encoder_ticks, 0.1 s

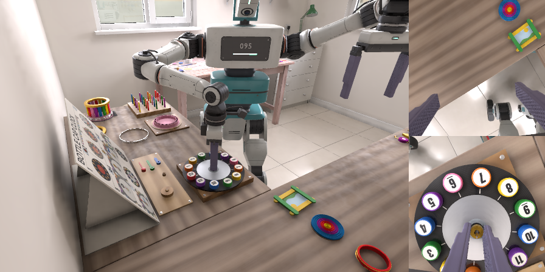R joints 85 30 -95 87 -94 82 -27, 504 -138 47, 0 0 -100, 100 -9 0, 21. L joints 126 40 -113 73 -65 100 -146, 520 301 315, 0 0 -100, 9 -100 0, 128. Torso joints 310. Base. Camera 1171 -182 537, -87 1 -49, 1 100 1
3014,2389,966,3038,978,2983,1736,21,3486,2506,760,2876,1312,3183,388,128,310,0,0,2048

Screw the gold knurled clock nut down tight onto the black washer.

3018,2390,960,3041,981,2979,2062,11,3487,2505,761,2874,1313,3185,388,128,309,0,0,2048
